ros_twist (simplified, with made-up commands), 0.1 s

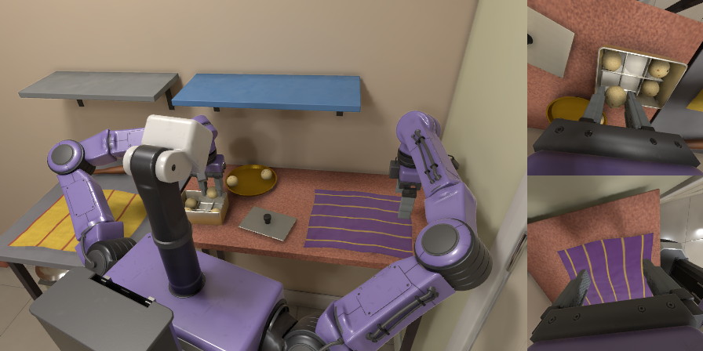R 537 -314 909, 0 0 -100, -97 -24 0, 94. L 409 202 874, 8 3 -100, -33 94 0, 37. Base. Camera -252 -359 1536, 70 40 -59, 46 -89 -6

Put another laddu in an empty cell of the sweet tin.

right_twist: {linear: {x: 0.000, y: 0.000, z: 0.000}, angular: {x: 0.00, y: 0.00, z: 0.00}}
right_gripper: {position: 0.094}
left_twist: {linear: {x: 0.003, y: -0.004, z: -0.067}, angular: {x: 0.00, y: 0.00, z: 0.00}}
left_gripper: {position: 0.034}
cmd_vel: {linear: {x: 0.000, y: 0.000}, angular: {z: 0.00}}
